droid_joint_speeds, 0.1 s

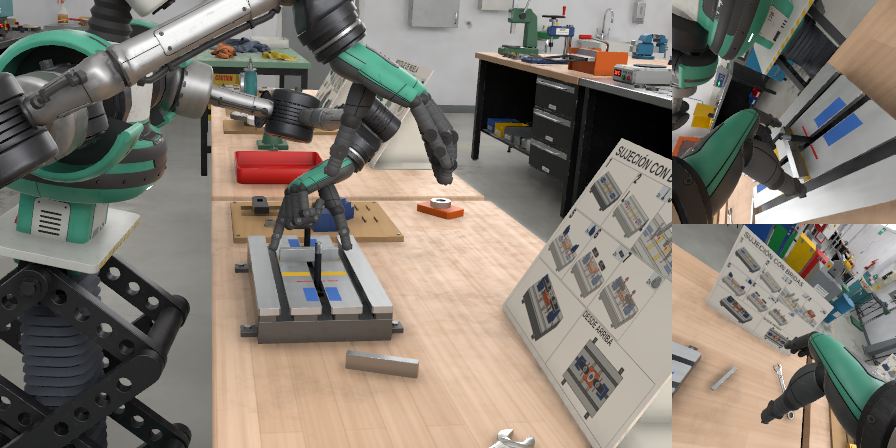R joints 116 90 -77 112 -92 83 -158, 467 -401 258, 0 1 -100, 100 0 0, 96, tips 15 -12 123, 21 106 124, 4 106 125, -13 107 122, -28 104 102. L joints 83 22 -75 94 115 -87 -104, 380 -62 65, 5 -35 -94, 98 20 -2, 69, tips 15 10 123, 15 -104 124, 7 -44 74, -10 -40 66, -22 -39 60. Torso joints 201. Base. Camera 403 -1261 437, 1 96 -27, 100 0 4

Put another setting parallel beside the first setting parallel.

[0.00, 0.00, 0.00, 0.00, 0.00, 0.00, 0.00, 0.00, 0.000, 0.000, 0.000, 0.000, 0.000, 0.000, 0.000, 0.000, 0.000, 0.000, 0.000, 0.000, 0.000, 0.000, 0.000, 0.18, -0.05, 0.20, 0.01, 0.16, -0.18, 0.20, 0.27, 0.000, 0.000, 0.000, 0.000, 0.000, 0.000, 0.000, 0.000, 0.000, 0.000, 0.000, 0.000, 0.000, 0.000, 0.000, 0.000, 0.000, 0.000, 0.00]
